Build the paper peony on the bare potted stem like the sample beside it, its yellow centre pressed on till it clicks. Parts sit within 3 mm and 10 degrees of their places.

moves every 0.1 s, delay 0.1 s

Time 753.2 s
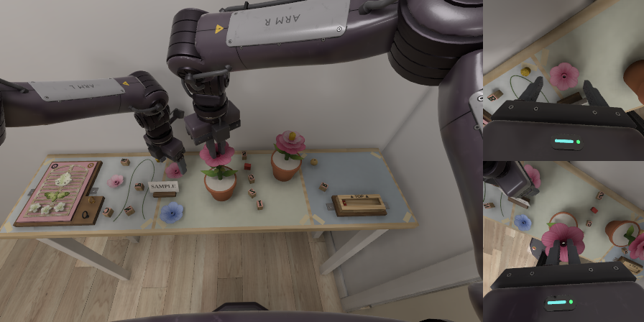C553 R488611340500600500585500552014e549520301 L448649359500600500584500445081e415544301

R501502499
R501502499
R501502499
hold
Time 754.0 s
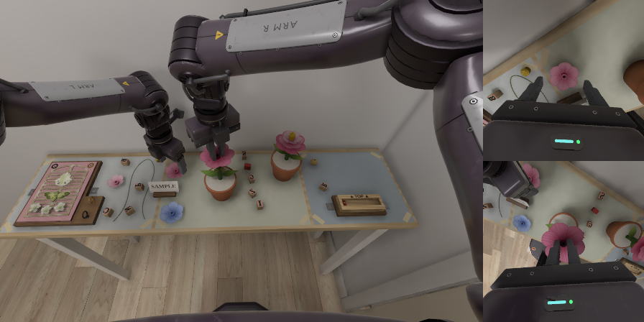C553 R487613340500600500585500552014e549521301 L447649359500600500584500445081e415544301

R502500498
hold
R501501499
R501503499500501500500
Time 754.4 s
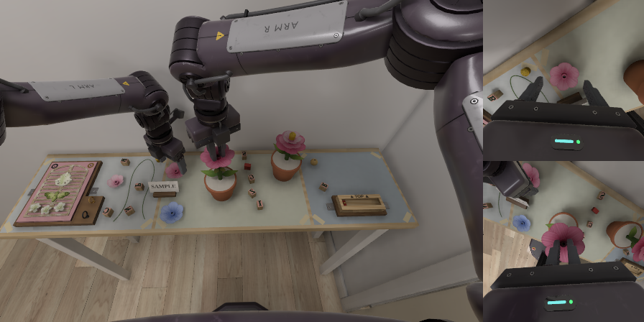C553 R488613340500600500585500552014e549521301 L448649359500600500584500445081e415544301

R501505498500503500500
R501506498500505500500
R501508499500506500500
R501509499500506500500
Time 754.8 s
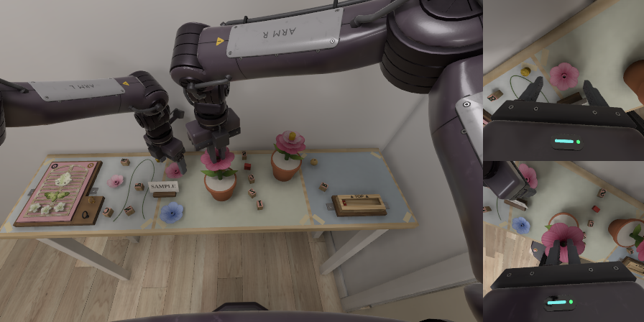C553 R487616340500600500588500547014e549523302 L448649359500600500584500445081e415544301

R502508498500506500500
R501507499500505500500
R501505499500504500500
R501503498
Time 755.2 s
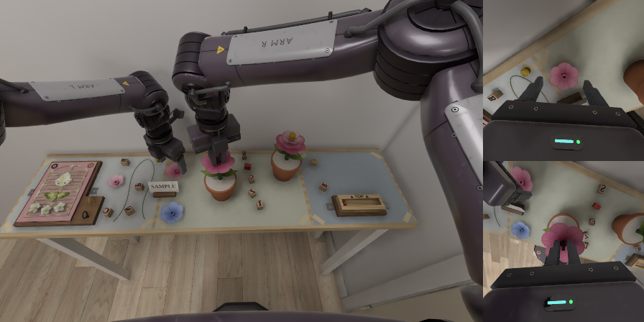C553 R487620340500600499592500540014e549526303 L447649359500600500584500445081e415544301

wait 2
R502499499
hold
R501499499501500501510
hold
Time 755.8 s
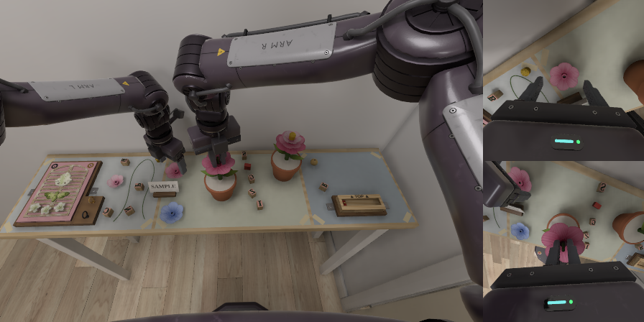C553 R488620340500600499592500539014e549526303 L448649359500600500584500445081e415544301

R501500499500500500500
hold
R501498498
R501493498
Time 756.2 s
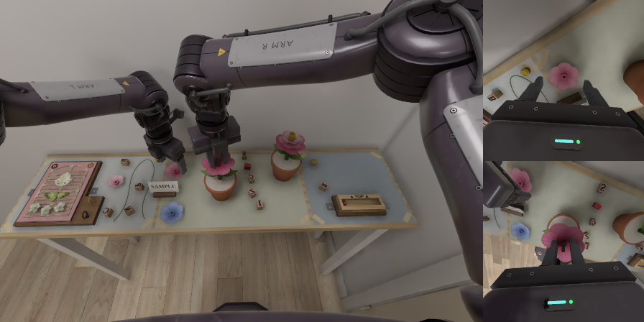C553 R487620340500600500592500539024e549526303 L447649359500600500584500445081e415544301

R502486499500500500526
R503478498e499488495
R505472496e503484494
R514472489e516485495
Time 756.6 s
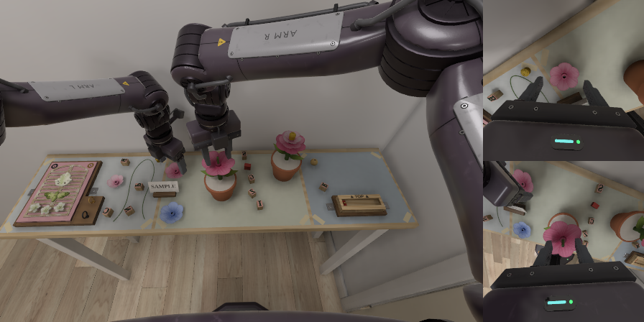C553 R488615339500600500592500539050e550523302 L448649359500600500584500445081e415544301

R525477481e529485495
R536483475e539488494
R542488471e545491492
R544493469e546493489
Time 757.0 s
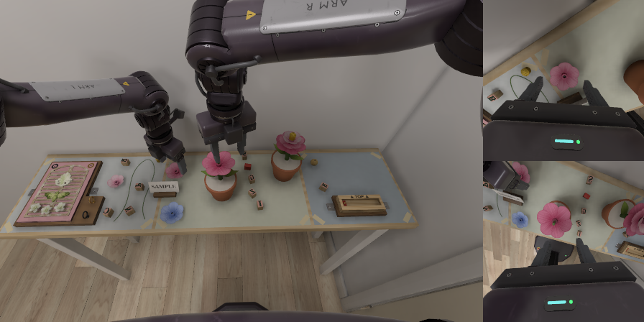C553 R498605332500600500592500539050e563516299 L448649359500600500584500445081e415545301

R543495470e542488483
R541498470e539490481
R538499471e537497483
R532501476e531502486
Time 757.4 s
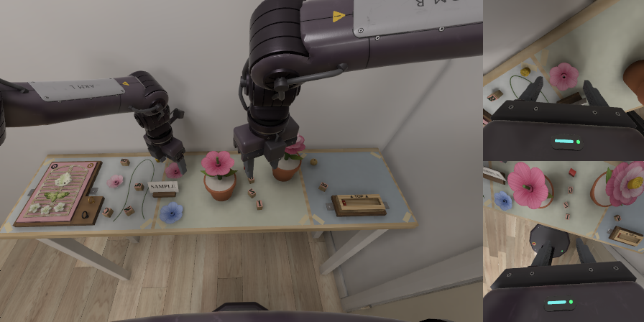C553 R516602319500600500592500539050e582511291 L447649359500600500584500445081e414544301

R525501482e524503489
R517501488e515503493
R510501493e508502496
R504501496
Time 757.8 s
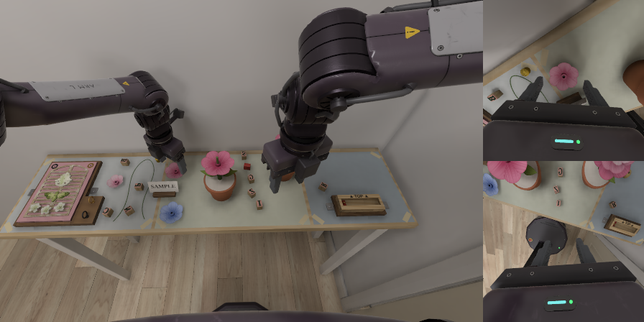C553 R527603311500600500592500539050e594512285 L447649359500600500584500445081e414545301

R501500498
hold
hold
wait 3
R499500499
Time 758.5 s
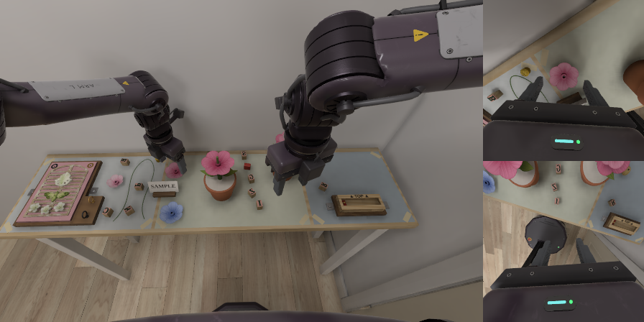C553 R528603310500600500592500539050e595512285 L447649359500600500584500445081e414544301

hold
hold
hold
L501503498
L501507498
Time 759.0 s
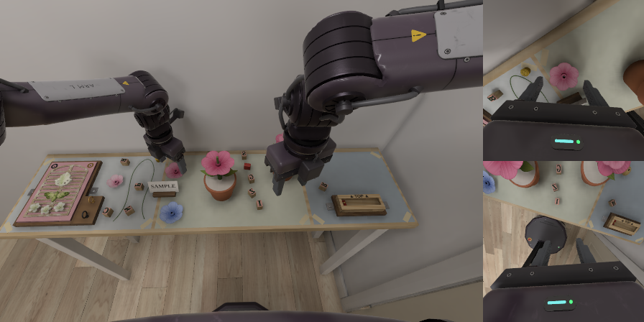C553 R527603310500600500592500539050e594512285 L447649359500600500584500445081e414544301

L501510499
L500512499
L500511498
L500508498500500500486
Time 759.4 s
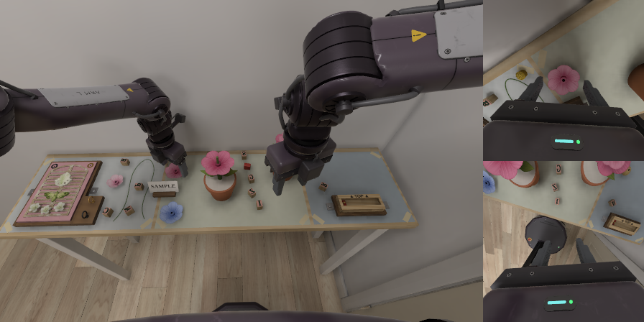C553 R527603310500600500592500539050e594512285 L447654359500600500584500445081e415547301

L500505499
L500503499
L501502499
hold
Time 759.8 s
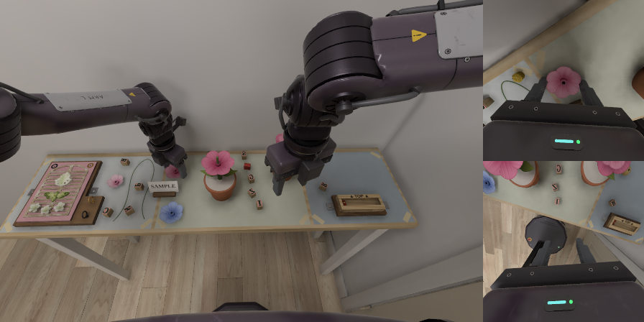C553 R527603310500600500592500539050e594512285 L448657359500600500584500445067e416549302

hold
hold
hold
L500499499500500500497
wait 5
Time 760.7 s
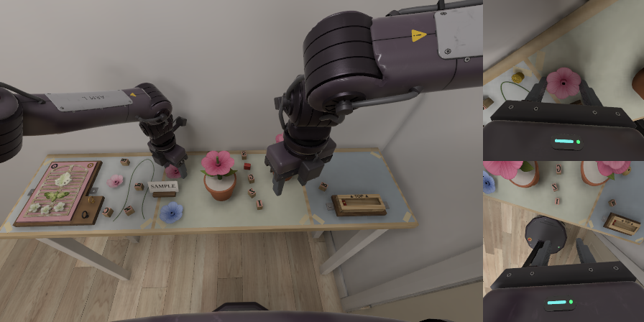C553 R527603310500600500592500539050e594512285 L448657359500600500584499445065e416549302

hold
L500493498
L500484498
L501470499500502500500e498482498
L503458498500505500500e499475497
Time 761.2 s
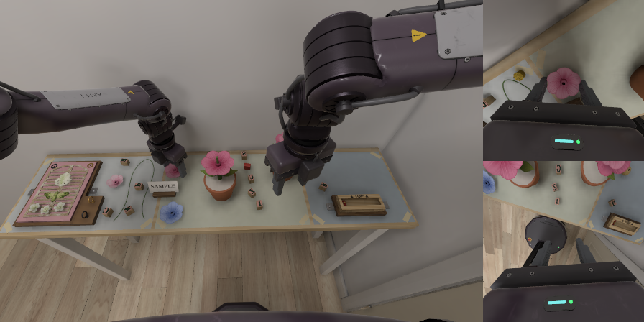C553 R527603310500600500592500539050e594512285 L448654359500600500584500445064e415548301

L507451495500507501500e500472496
L511450493500508501500e501473495
L516450491500510500500e503474495
L521452489500511500500e505475495
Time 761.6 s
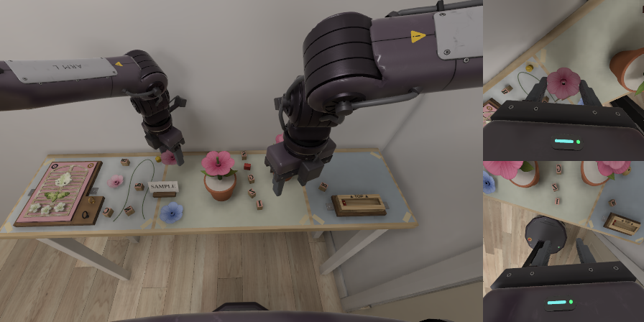C553 R527604310500600500592500539050e594512285 L451634358500600500578500437064e413535299

L527456486499510500500e510477497
L533461483499510500500e513479498
L538468480500510500500e516481499
L541473479500510500500e521479499
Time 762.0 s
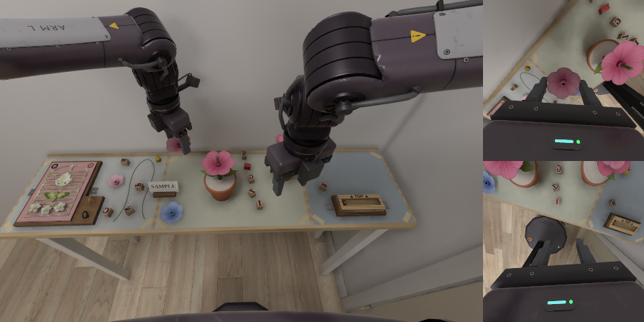C553 R527604311500600500592500539050e594512285 L462615352500600500567500426064e416524296

L542481479500509500500e524482501
L540489479500508500500
L533497482499506500500
L525502487499503500500
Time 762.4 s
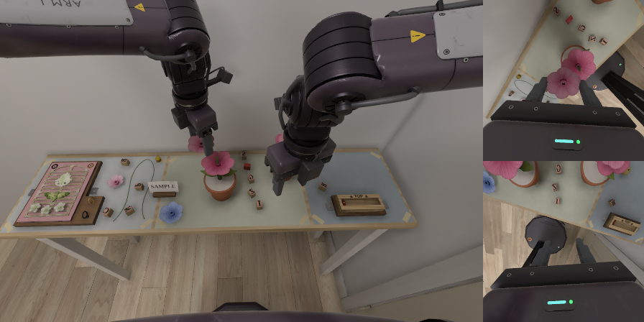C553 R527604311500600500592500539050e594512286 L480606343500600500556501417064e424517296

L514507492500502499500
L506509496
L501508498
L499504499
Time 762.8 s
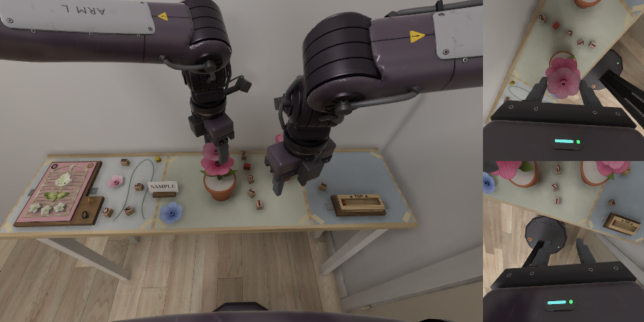C553 R527604311500600500592500539050e594513285 L487609339500600500553500415064e427518298

L499501499
hold
hold
R500499499 L499500499
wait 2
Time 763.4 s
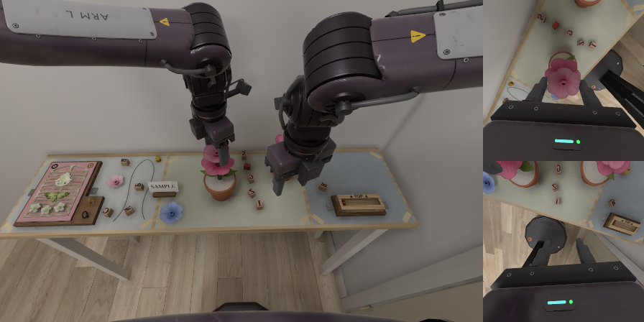C553 R527604311500600500592500539050e594512285 L487610339500600500553500415064e427519298

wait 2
L499501499
L499503500
L499504499
L500503499
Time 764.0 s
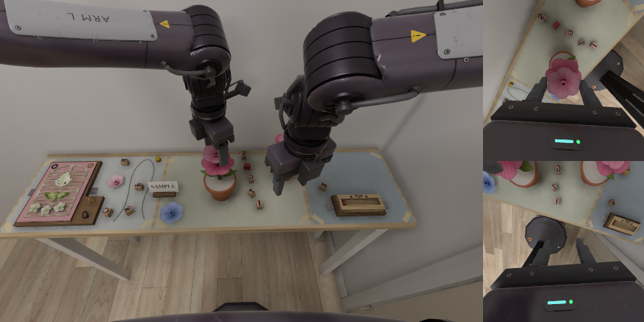C553 R527604311500600500592500539050e594512285 L487611340500600500553500415064e427520298

L500502499
L500502499
L500502498
L499501498
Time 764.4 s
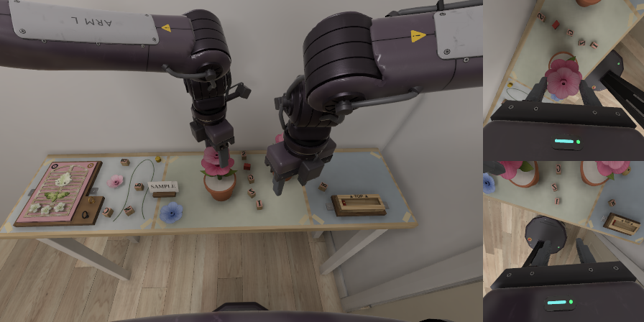C553 R527604311500600500592500539050e594512285 L487613340500600500553500415064e428521299

L499501499
L500501499
L500501499
hold
